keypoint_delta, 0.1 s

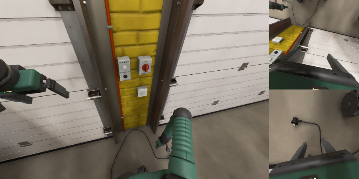R 243 1040 384, -3 100 8, -91 0 -41, 62. L -311 252 255, -12 87 48, -97 0 -24, 110. Base. Head -29 40. Camera 1194, 0 65 76, 100 0 0

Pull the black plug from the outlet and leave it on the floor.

R530518490500500489504499504 L500500500 B500500500
